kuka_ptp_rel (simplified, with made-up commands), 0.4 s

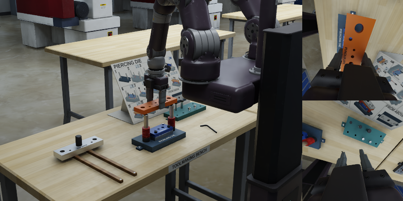R joints 8 36 30 91 0 24 -41, 451 -246 185, 0 0 -100, 54 -84 0, 42. L joints -25 26 51 81 0 21 115, 397 33 162, 1 0 -100, 100 -1 1, 58. Torso joints 918. Base. Camera -702 1198 736, 66 -68 -33, -72 -69 0

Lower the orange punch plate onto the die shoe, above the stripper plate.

R: PTP_REL {A1 -0.01, A2 0.08, A3 -0.04, A4 -0.09, A5 -0.01, A6 0.07, A7 0.02}
L: PTP_REL {A1 -0.93, A2 -1.94, A3 1.71, A4 2.75, A5 -0.01, A6 -2.50, A7 0.94}
L: GRIP(47.8)
